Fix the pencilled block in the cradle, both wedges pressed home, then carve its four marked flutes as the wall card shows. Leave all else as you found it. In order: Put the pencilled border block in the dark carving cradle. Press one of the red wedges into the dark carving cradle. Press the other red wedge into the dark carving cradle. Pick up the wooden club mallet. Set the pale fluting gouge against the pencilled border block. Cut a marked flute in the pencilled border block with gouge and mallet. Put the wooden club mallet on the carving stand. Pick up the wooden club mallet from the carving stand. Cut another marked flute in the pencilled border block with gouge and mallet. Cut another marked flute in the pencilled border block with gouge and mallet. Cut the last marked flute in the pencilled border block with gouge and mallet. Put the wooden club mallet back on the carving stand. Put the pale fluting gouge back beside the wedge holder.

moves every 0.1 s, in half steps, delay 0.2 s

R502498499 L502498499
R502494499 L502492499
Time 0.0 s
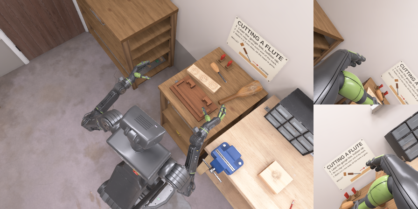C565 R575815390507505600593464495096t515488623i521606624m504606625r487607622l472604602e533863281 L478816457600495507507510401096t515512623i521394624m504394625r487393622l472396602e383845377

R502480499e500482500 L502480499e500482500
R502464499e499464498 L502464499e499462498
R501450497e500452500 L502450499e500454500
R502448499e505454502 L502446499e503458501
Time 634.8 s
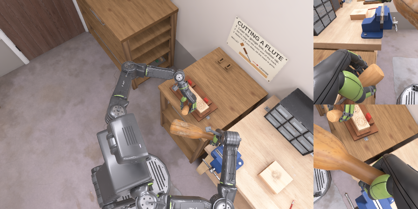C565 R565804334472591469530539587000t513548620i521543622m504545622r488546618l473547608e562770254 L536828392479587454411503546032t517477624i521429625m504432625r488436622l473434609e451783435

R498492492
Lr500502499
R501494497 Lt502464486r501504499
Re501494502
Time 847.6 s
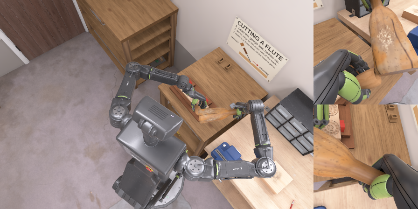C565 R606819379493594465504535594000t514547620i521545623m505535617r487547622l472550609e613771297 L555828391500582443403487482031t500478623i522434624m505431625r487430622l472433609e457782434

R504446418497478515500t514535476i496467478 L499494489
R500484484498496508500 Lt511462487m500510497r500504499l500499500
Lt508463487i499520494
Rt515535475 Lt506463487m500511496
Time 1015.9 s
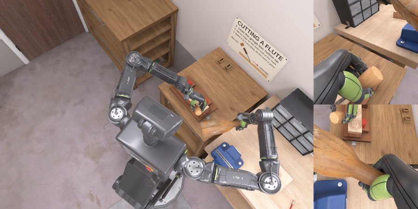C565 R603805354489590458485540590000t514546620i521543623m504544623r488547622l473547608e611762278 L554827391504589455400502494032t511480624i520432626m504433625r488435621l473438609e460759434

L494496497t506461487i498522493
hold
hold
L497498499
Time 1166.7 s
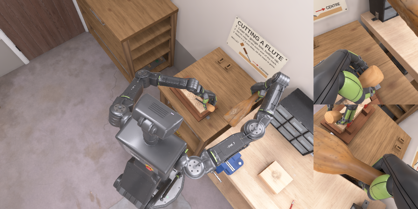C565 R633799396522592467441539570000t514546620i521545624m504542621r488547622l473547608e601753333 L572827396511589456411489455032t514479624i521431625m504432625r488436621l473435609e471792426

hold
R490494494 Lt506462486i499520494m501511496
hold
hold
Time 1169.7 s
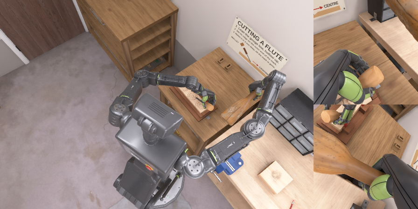C565 R632798396523591465443542571000t514546620i521545624m504542621r488547622l473547608e601753333 L572827398511587452410488458032t514479624i523431625m504432625r487436622l473435609e469793426

Lt506462486i498520494r500506498
L496496500
hold
hold
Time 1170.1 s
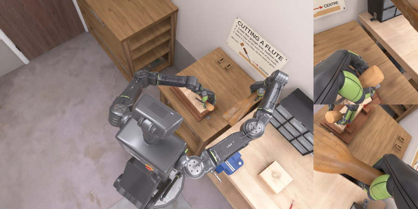C565 R632797397523591465443542570000t514546620i521545623m504542621r488547622l473547608e601752334 L571827398511587451410488458032t515479624i522431625m504432625r487436621l473435609e469793426

L498496496
L498496496
L496496497
hold
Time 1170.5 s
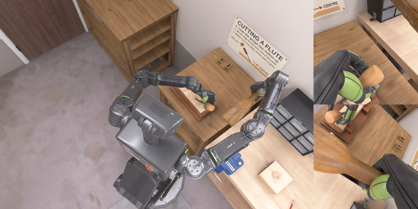C565 R633797396523591465443542571000t514546620i521545623m504542621r488547622l473547608e601752333 L572827397511587451410488458032t516479624i522431625m504432625r487437621l473435609e469793426

hold
hold
L496492497
L495486498
L495492498
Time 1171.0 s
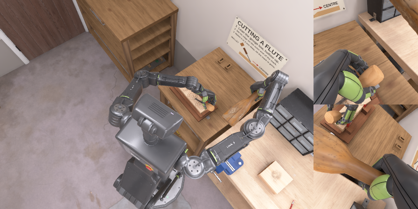C565 R633797396523591465443542571000t514546620i521545623m504542621r488547622l473547608e601752333 L572827397511587451410488458032t516479624i522431625m504432625r487437621l473435609e469793426

L496504500
L496506500
hold
hold
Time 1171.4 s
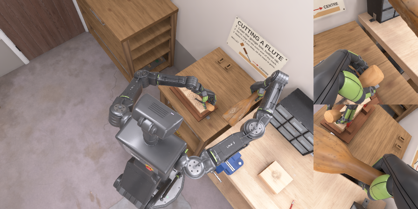C565 R633797396523591465443542571000t514546620i521544623m504542621r488547622l473547608e601752333 L571826397511587451410488458032t516479624i522431625m504432625r487437621l473435609e469792426

hold
Lt503462486r501505498
hold
L494498501
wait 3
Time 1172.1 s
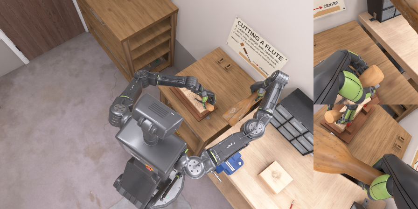C565 R633797396523591465443542571000t514546620i521544623m504542621r488547622l473547608e601752333 L571827397511587451410488458032t516479624i522431625m504432625r487437621l473435609e469793426

R465532528508520502500e515518481
R438570563519540501500e522536470 L497498499
R422584587523544501500e508544493
R436560580519534501500
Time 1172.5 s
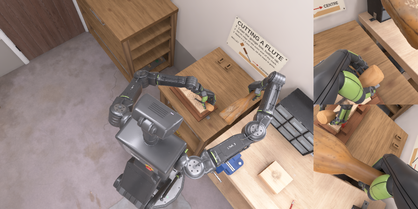C565 R628803400521592468450538578000t514546620i521544623m504542621r488547622l473547608e602753331 L571827397511587451410488458032t516479624i522431625m504432625r487437621l473435609e468793426

R506478478494494506500
R575402382474462512500t513535478i496470477
R577404381478466510500t513534479
R527456440490484510500i495467475
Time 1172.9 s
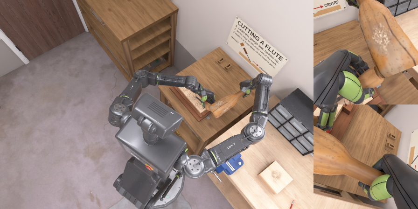C565 R625807405519593469455536582000t514546620i521544623m504542621r488547622l473548608e603758331 L571827398511587451410488458033t513480624i522432625m504432625r487436621l473435609e468793426

R499488485
hold
hold
hold
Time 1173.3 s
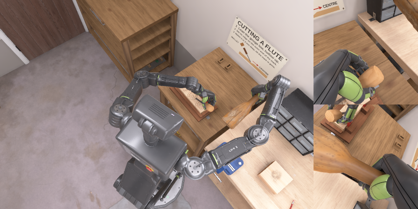C565 R633799392520592466444539573000t514547620i521544623m504542621r488547622l473547608e604753328 L571827397511587452410488458033t514480624i522432625m504433625r487436621l473435609e469793426

hold
Lt506461486m500510497r501505498
R495492496 L497496495
R495492498 L498496496
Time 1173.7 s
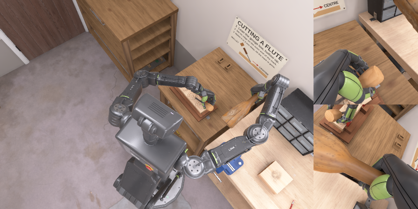C565 R633799393521592466445540573000t514547620i521544623m504542621r488547622l473547608e604753328 L571827398511587451410488458032t514480624i522432625m504433625r487436621l473435609e468793426

hold
L497498499
hold
hold
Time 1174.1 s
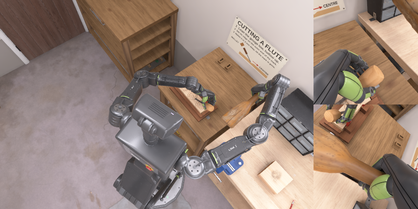C565 R633799393521592466445540573000t514547620i521544623m504542621r488547622l473547608e604753328 L571827397511587451410488458032t515479624i522431625m503433625r488437621l473435609e469793426

R468524538507518501500e501510502
R440556582516534496500 L496498497
R423572605519542497500
R436554587518534499500
R506476478496494505500
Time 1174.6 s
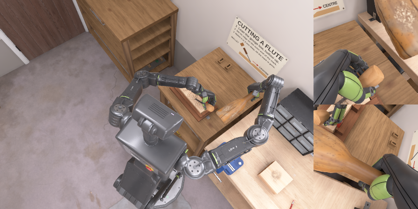C565 R628805401519593470455536582000t514547620i521544623m504542621r488547622l473547608e604756328 L572827397511587452410488458032t515479624i522431625m503433625r488437621l473435609e469793426

R572402381474460512500t513536478i496470477e506456481 Lt510461486m501509497r501505499
R574406381479466511500t513534479e504456482
R528456442490484510500
Li498521493
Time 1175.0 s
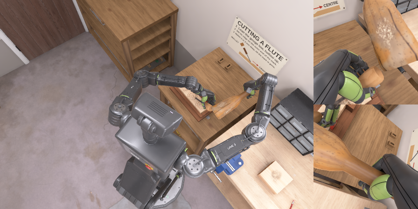C565 R629804400521592468452539579000t514547620i521544623m504542621r488547622l473548608e604755328 L571827398511587451410488458032t515479625i522431625m504433625r488436621l473435609e469793426

R491492505
hold
hold
Lt502463486i500523492m501510496
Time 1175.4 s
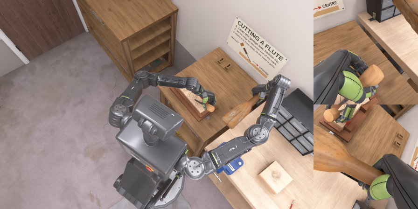C565 R634799393521592466445540574000t514547620i521544623m504543621r488547622l473547608e604752328 L572827397511587451410488458032t517479624i520430625m504433625r488437621l473435609e469793426

hold
L499494498
L502490504
L503490505
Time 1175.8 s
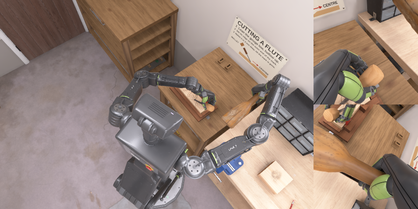C565 R634799393521592466446540574000t514547620i521544623m504543621r488547622l473547608e604752328 L572827397511587451410488458032t517479624i521430625m504433625r488437621l473435609e469793426

L502498504t501463486e509492500
L500504500
hold
hold
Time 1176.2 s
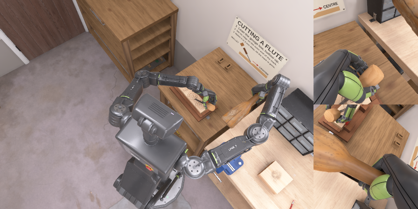C565 R634799393521592466446540574000t514547620i521544623m504543621r488547622l473547608e604752328 L573826397511587451410488458032t517479624i521430625m504433625r488437621l473435609e470792426

hold
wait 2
L496498502
L495498503t501463487i499522493
L495498503
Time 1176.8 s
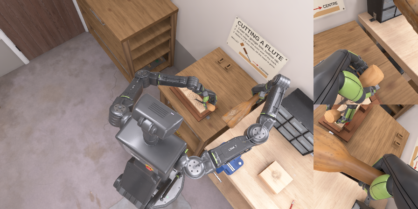C565 R634799393521592466446540574000t514547620i521544623m504543621r488547622l473547608e604752328 L573827397511587451410488458032t517479624i521430625m504433625r488437621l473435609e470792426

hold
hold
R467522552505512502500
R441552605515524499500 L496498497
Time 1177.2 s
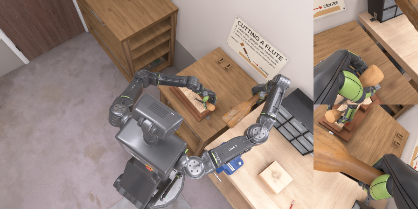C565 R634799393521592466446540574000t514547620i521544623m504543621r488547622l473547608e604752328 L573827398511587451410488458032t516479624i521430625m504433625r488437621l473435609e470792426

R421570624520534499500
R429558593518532499500e489530522 L496498502t501462486r500504499
R484500509500504504500e499500503
R546434425484478509500t513535478e499472498 Lt510460486i500517494m500509497
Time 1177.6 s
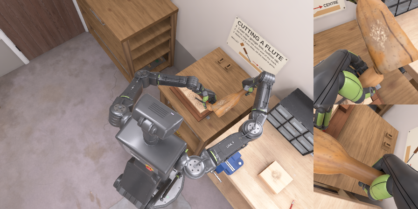C565 R624811413520594473460533586000t514546620i521543623m504542621r488547622l472548608e601758334 L572828399511587452410488458032t512480624i520432625m504433625r488436621l473435609e470792426

R582402383476466511500e492458507 Lt513460486r500507498
R558430410481472510500t513533479i496469478e484470517
R518466461489486508500i496468476 Li500520493
R493490495
